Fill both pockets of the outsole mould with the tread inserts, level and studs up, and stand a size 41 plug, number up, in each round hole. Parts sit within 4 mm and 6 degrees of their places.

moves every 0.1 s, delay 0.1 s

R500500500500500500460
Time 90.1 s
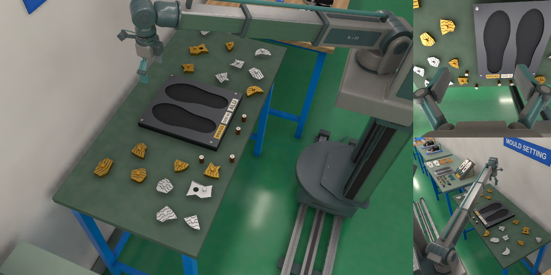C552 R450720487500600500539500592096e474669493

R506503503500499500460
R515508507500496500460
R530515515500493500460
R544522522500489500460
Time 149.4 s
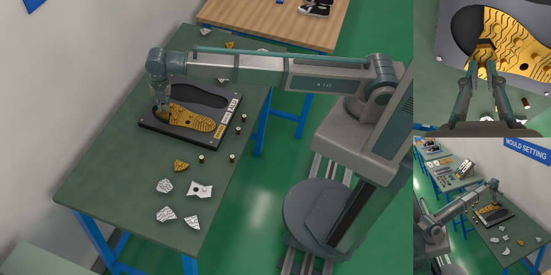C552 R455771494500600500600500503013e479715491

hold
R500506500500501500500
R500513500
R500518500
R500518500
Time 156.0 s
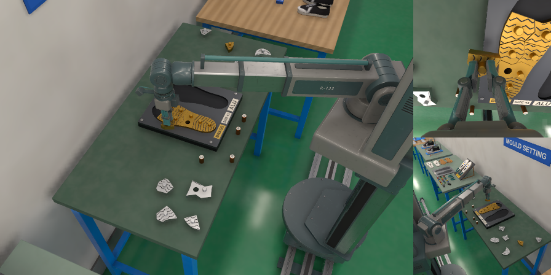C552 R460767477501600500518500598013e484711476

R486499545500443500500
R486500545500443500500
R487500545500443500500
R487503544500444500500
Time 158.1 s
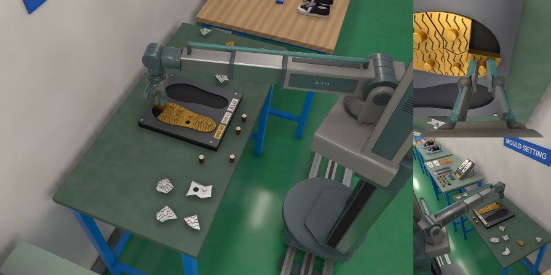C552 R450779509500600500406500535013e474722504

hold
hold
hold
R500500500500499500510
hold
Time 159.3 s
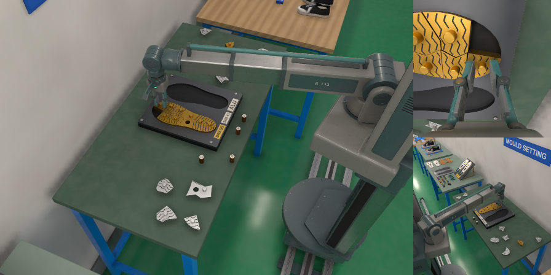C552 R450781509500600500406500534024e474723504

R502474502500500500510
R508464510
R516461521500501500500
R528467538
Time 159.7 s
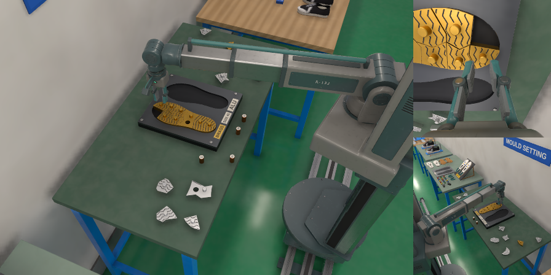C552 R451773510500600500406500534028e475718505

R538475552
R546485563500501500500
R551493569
R553498572
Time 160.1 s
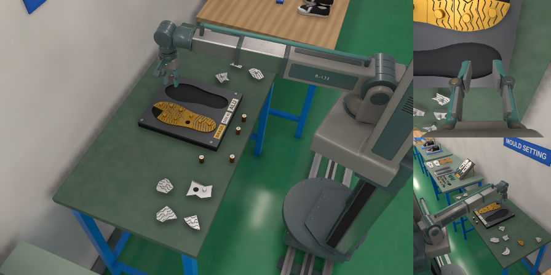C552 R463765526500600500406500535034e485710517

R554500573500501500500
R554500573
R554500573501501500500
R554500573501501500500
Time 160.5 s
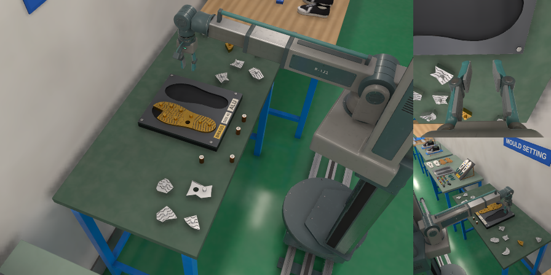C552 R480765549500600500407500536034e500710536

R554500573
R554500573
R554501573
R554507574501501499500
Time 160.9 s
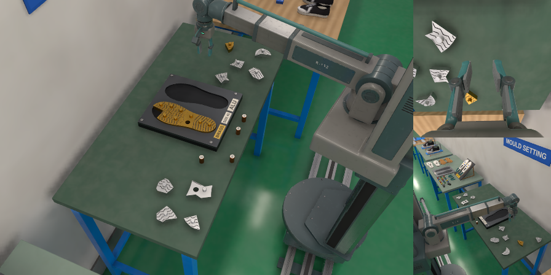C552 R497765572499600500407500537034e516710555

R554515573
R553521571500501500500
R550525567500501500500
R543526557
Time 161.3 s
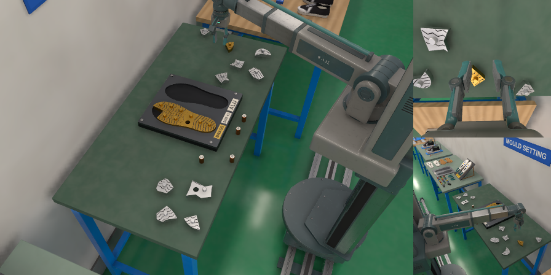C552 R513770595500600500407500538034e530713575

R533528545
R521531528
R511531515
R504528506
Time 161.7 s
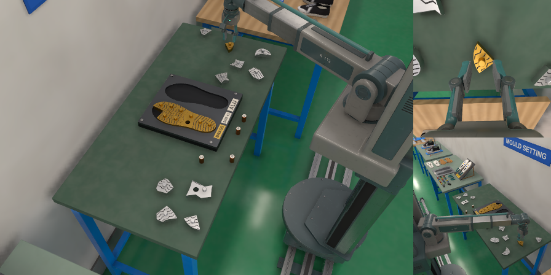C552 R524778608499600500408500538034e540720589

R501521502
R500513500
R500507500
hold
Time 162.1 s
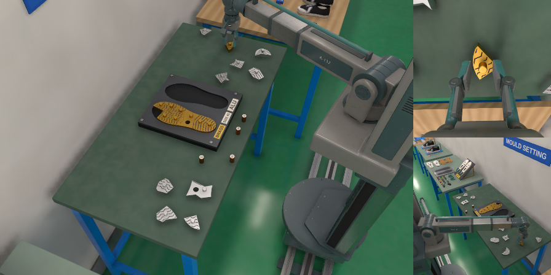C552 R524785609500600500408500538034e540727590

hold
R500500500500501500500
hold
hold
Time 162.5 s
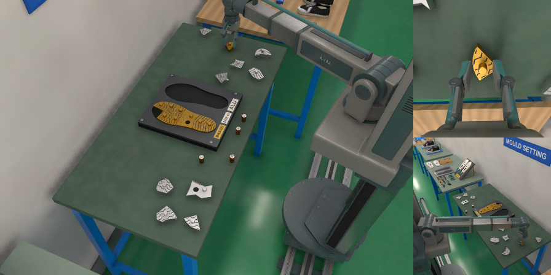C552 R524785609500600500408500539034e540727590

R500500500500500500467
hold
hold
hold
hold
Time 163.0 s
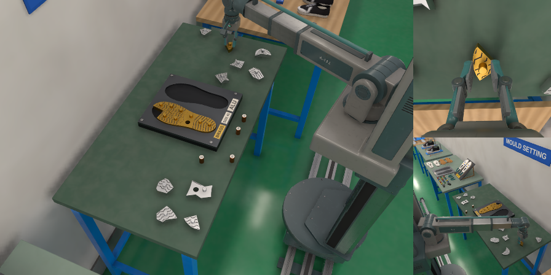C552 R524785609500600500408500539022e540727590

hold
hold
hold
R500486500
R499472498500501500500
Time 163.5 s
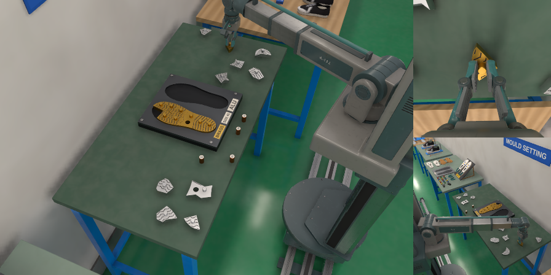C552 R524785609500600500408500539013e540727590

R493461490500506500500
R485458478500513500500
R474462463500524500500
R464468450500532500500
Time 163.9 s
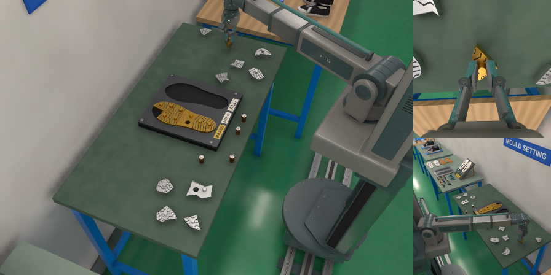C552 R522776607500600500410500543013e539719588

R457477439500539500500
R452486433500543500500
R450492430500545500500
R449496429500546500500
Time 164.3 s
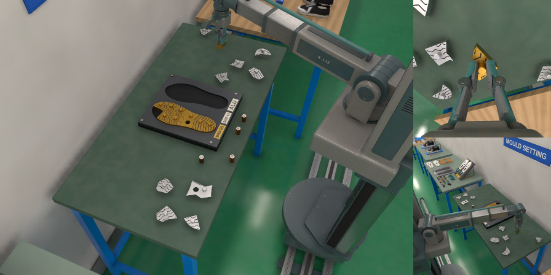C552 R510768590500600501432500574013e529712573

R449498429499547500500
R449499429499547501500
R449500428499547501500
R450500428500547501500
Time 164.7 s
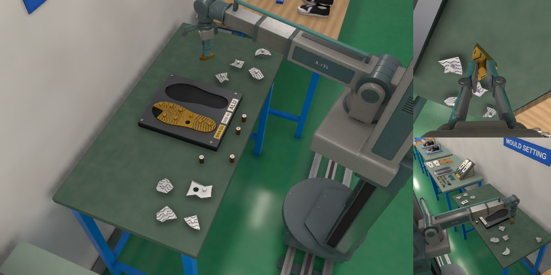C552 R494767568501600501476500597013e515711554

R449500428500546500500
R449499429500546500500
R449499429499546500500
R449499429499547500500
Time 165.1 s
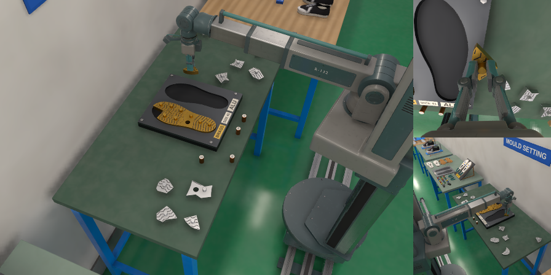C552 R478767545501600501526499597013e500711535

R449500428499547501500
R449501429500547501500
R451503430500545501500
R454506434500543500500
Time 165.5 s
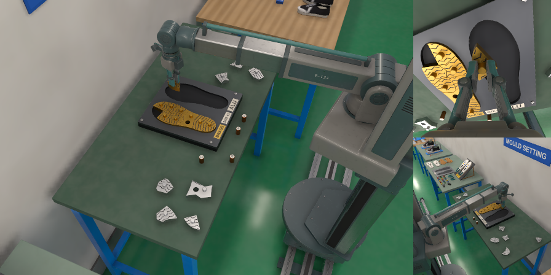C552 R461767523501600500569500572013e485711516

R461509444499537500500
R469511456499529500500
R480509473499519500500
R490505486
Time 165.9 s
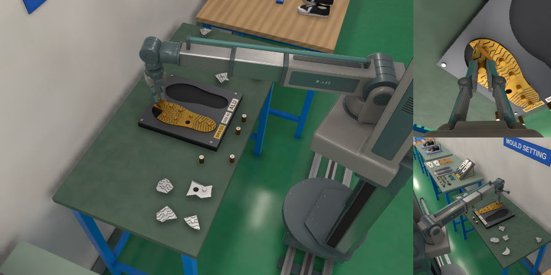C552 R448770504501600500593499538013e473714501

hold
hold
hold
hold
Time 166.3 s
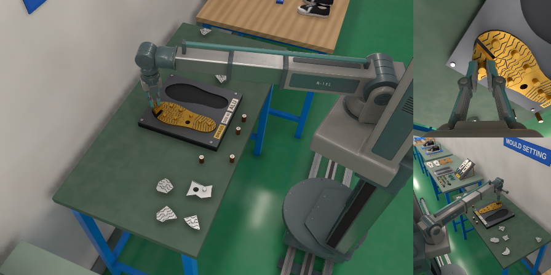C552 R446771501501600499596500529013e470715498

R500506500
R500513500
R500517500
R500518500
R500517500
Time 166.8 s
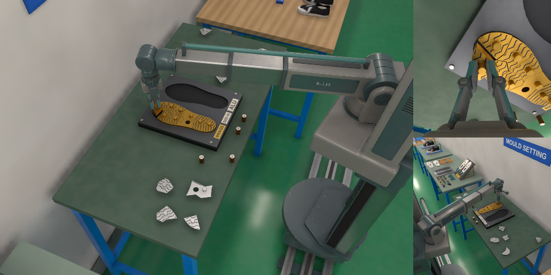C552 R446774501501600499596500529013e470718498

R500517500
R500512500
hold
hold
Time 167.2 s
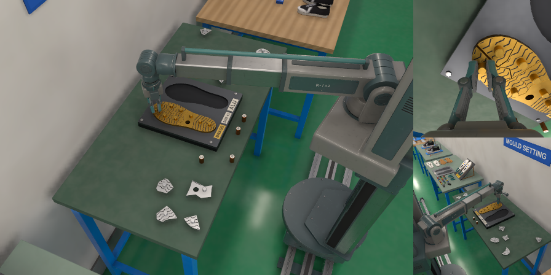C552 R446780501501600499596500529013e470723498

hold
R500500500500499500511
hold
hold
hold
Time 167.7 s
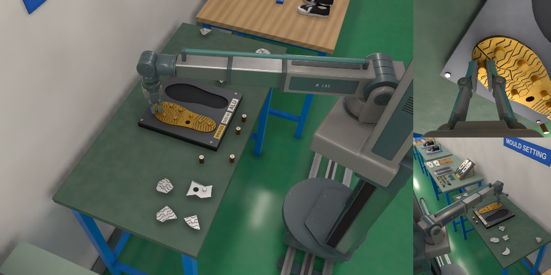C552 R446780501501600499595500530016e470723498

hold
hold
R500488500
R502475502500500500509
R510464508
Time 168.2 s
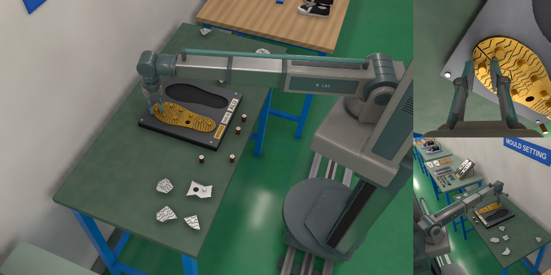C552 R446780501501600499595500530024e470723498

R520461517
R535467530500499500500
R548475540500498500500
R559485548500497500500
